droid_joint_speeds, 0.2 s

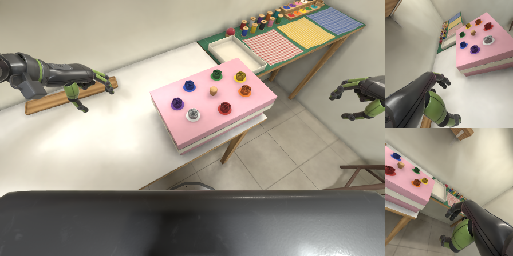R joints 119 120 -107 131 84 -54 -4, 341 -418 219, 27 1 -96, 93 25 26, 43, tips 15 18 124, 24 76 125, 6 76 125, -10 40 66, -21 39 59. L joints 83 88 -79 128 89 -57 6, 381 287 201, -1 0 -100, -81 58 0, 74, tips 15 -2 124, 24 -92 125, 6 -91 125, -10 -40 66, -22 -39 59. Torso joints 399. Base. Head 0 62. Camera 84 0 569, 47 0 -88, 0 -100 0

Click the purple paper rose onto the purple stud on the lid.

[0.00, 0.00, 0.00, 0.00, 0.00, 0.00, 0.00, 0.55, 0.000, 0.000, 0.000, 0.000, 0.000, 0.000, 0.000, 0.000, 0.000, 0.000, 0.000, 0.000, 0.000, 0.000, 0.000, -0.02, 0.11, 0.01, -0.05, 0.11, 0.03, -0.18, 0.23, 0.000, 0.000, 0.000, 0.000, 0.000, 0.000, 0.000, 0.000, 0.000, 0.000, 0.000, 0.000, 0.000, 0.000, 0.000, 0.000, 0.000, 0.000, 0.00, 0.00, 0.00]
